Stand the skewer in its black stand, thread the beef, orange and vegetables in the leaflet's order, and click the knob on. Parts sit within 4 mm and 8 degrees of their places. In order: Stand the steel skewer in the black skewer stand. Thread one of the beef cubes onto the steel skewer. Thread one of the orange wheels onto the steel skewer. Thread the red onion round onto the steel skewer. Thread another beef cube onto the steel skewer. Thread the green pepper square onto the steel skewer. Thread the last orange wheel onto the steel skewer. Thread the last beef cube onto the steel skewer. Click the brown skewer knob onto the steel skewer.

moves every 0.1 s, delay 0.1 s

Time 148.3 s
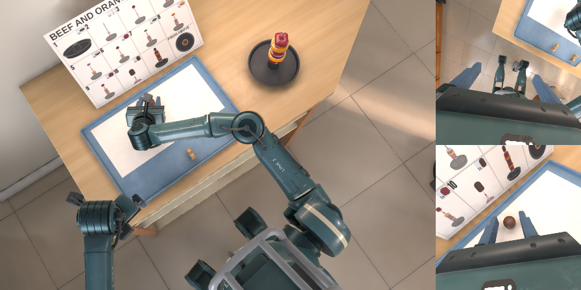C577 R445819361498567574600500502044e520768324 L445749261500600500569499572110e450712188

R500507500
hold
hold
R500500500500500500473
hold
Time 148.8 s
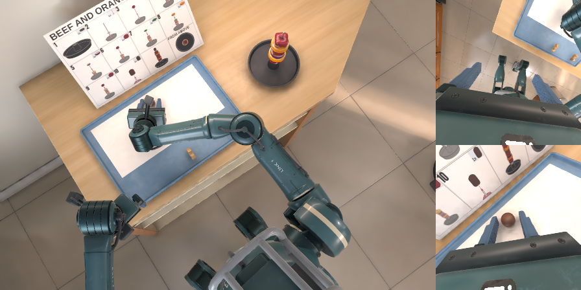C577 R445822362498567574600500502043e520768324 L445749261500600500569499572110e450712188

hold
hold
hold
hold
R500498500
R501486500
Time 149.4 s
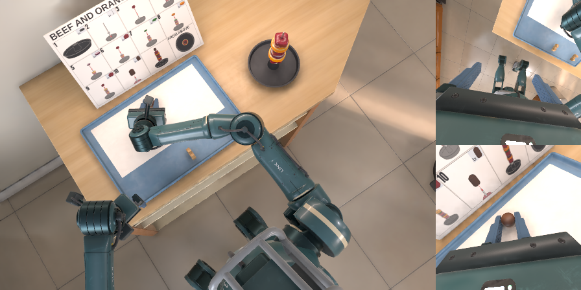C577 R445822362498567574600500502027e520768324 L445749261500600500569499572110e450712188

R503473501
R511463504
R521462508
R532464512
R539470514
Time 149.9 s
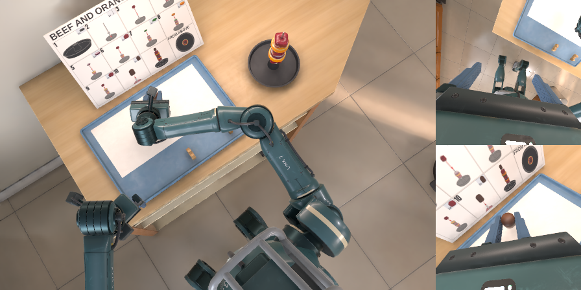C577 R453804364498567574600500503027e529759328 L445749261500600500569499572110e450712188

R543472515
R544473515
R544473516
R543474516
R543474516e543489505
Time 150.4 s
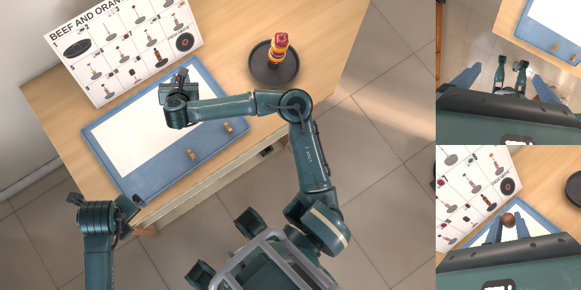C577 R476790373498567574600500503027e553752336 L445749261500600501569499572110e450712188

R544473515
R544473516
R544474516
R544475516
R544475516
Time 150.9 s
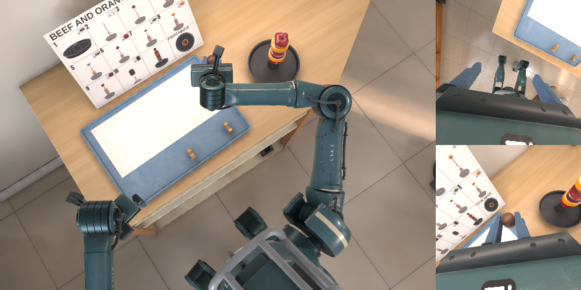C577 R500776381498567574600500503027e576750336 L445749261500600500569499572110e450712188

R545476516
R545478516
R546479517e534507493
R547480517501501500500e533508492
R548483517e531511492
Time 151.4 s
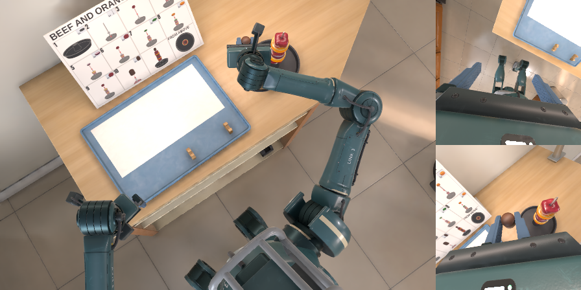C577 R524764389498567574600500503027e594754333 L445749261500600500569499572110e450712188

R547487517
R544492516
R538496514
R526499510
R514501505
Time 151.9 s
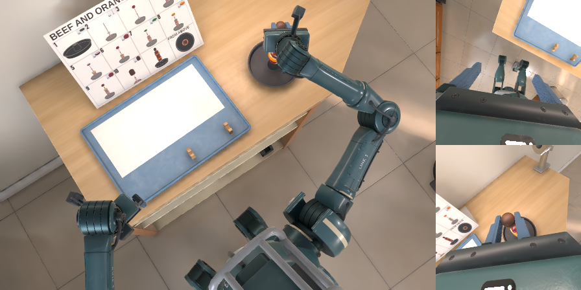C577 R545761397498567575600500502027e606761330 L445749261500600500569499572110e450712188

R505501502
hold
R500499500
hold
R500500500
hold
R500503500
R500507500
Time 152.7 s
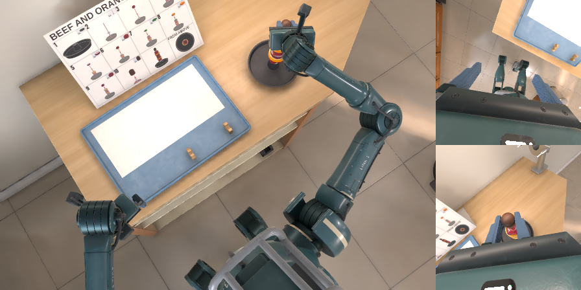C577 R546761397498566575600500502027e607762329 L445749261500600500569499572110e450712188

R500509500
R500510500499500500500
R500509500
R500508500
R500506499
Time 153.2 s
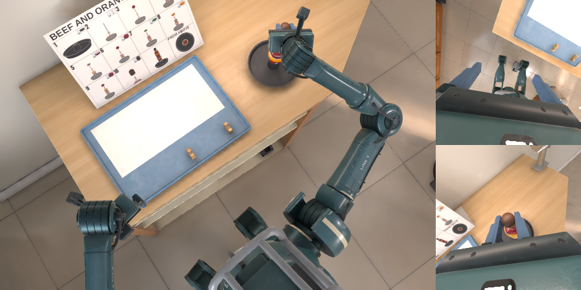C577 R546765397499567574600500502027e608764329 L445749261500600500569499572110e450712188

hold
hold
hold
R500504500
R500507500
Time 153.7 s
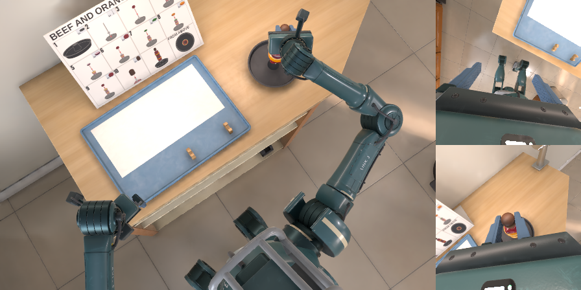C577 R546767397498567574600500502027e609765329 L445749261500600500569499572110e450712188

R501510500
R501509500
R500509500
R500511500
R500512501
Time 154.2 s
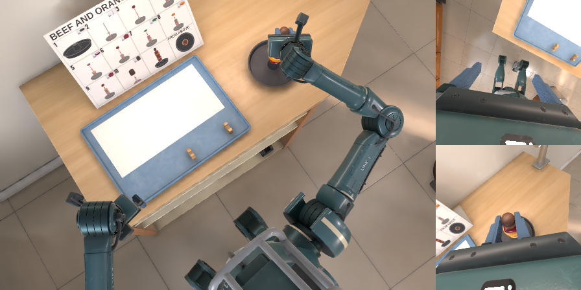C577 R546769396498565576600501502027e610767329 L445749261500600501569499572110e450712188

hold
hold
R501506503497500499533
R501502503
R500496502
R500489497
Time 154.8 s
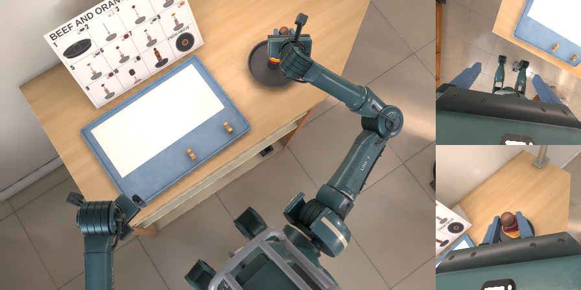C577 R547771397499567574600500502043e609766329 L445749262500600500569499572110e450713188

R500489487
R501492477
R501492467
R501490461
R501491459500500500500
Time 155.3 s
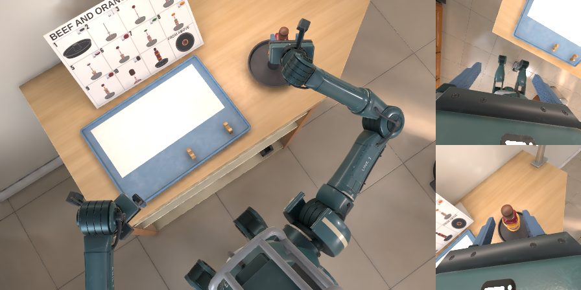C577 R547765386498567574600500502059e611767328 L445749261500600500569499572110e450712188

R501491460
R501494468e503495497
R501495478
R500497489
R500500497
